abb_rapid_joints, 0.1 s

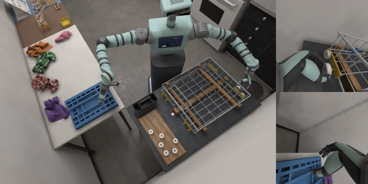R joints 86 93 -80 91 89 -81 61, 526 -532 1101, -12 -32 -94, 94 -34 0, 45, tips 13 10 105, 20 68 105, 6 68 105. L joints -11 66 12 77 133 -56 36, 414 545 918, 34 -81 -48, -79 -52 33, 30, tips 12 -18 104, 20 -61 105, 5 -60 105. Torso joints 278. Base. Camera 990 -190 2101, -45 -7 -89, 2 100 -10
T_ROB_R: MoveAbsJ [85.6,92.8,-79.6,91.0,89.0,-81.0,61.3], vmax, fine, tool0;
T_ROB_R: g_MoveTo 45.1;
T_ROB_R: Set_thumb [12.7,10.0,104.6];
T_ROB_R: Set_index [20.4,67.8,105.2];
T_ROB_R: Set_middle [5.7,67.8,105.3];
T_ROB_L: MoveAbsJ [-10.5,66.2,12.2,77.4,133.2,-56.2,36.2], vmax, fine, tool0;
T_ROB_L: g_MoveTo 30.1;
T_ROB_L: Set_thumb [11.9,-17.8,104.0];
T_ROB_L: Set_index [20.3,-60.8,105.4];
T_ROB_L: Set_middle [5.4,-60.1,104.9];
Set_torso [277.7];
Set_base [0.0,0.0,0.0];

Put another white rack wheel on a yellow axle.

T_ROB_R: Set_thumb [13.4,9.8,104.4];
T_ROB_R: Set_index [20.3,67.9,105.2];
T_ROB_L: MoveAbsJ [-10.2,66.0,11.9,77.4,132.8,-55.9,36.2], vmax, fine, tool0;
T_ROB_L: g_MoveTo 15.0;
T_ROB_L: Set_thumb [12.8,-31.1,101.1];
T_ROB_L: Set_index [18.6,-51.2,103.4];
T_ROB_L: Set_middle [5.8,-55.1,103.1];
Set_base [-0.1,0.2,0.0];
